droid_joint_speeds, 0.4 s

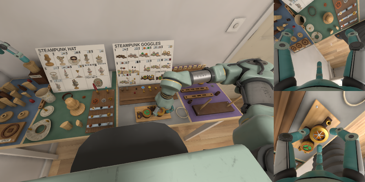R joints 81 46 -98 134 -136 101 52, 348 -185 863, 0 0 -100, -99 -11 0, 63, tips 0 -39 146, 35 20 146, -34 20 146. L joints -20 142 13 87 -70 96 -111, 451 419 1183, 0 0 -100, 0 -100 0, 142, tips 0 82 147, 71 -41 147, -71 -41 147. Torso joints 360. Base. Head -8 52. Camera 100 -10 1388, 61 -9 -79, -14 -99 0

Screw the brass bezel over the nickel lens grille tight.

[0.31, -0.06, -0.39, 0.00, 0.18, -0.35, -1.81, 0.56, 0.000, 0.000, 0.000, 0.000, 0.000, 0.000, 0.000, 0.000, 0.000, 0.00, 0.00, 0.00, 0.00, 0.00, 0.00, 0.00, 0.00, 0.000, 0.000, 0.000, 0.000, 0.000, 0.000, 0.000, 0.000, 0.000, -0.001, 0.000, 0.000, 0.000, 0.00, 0.00]
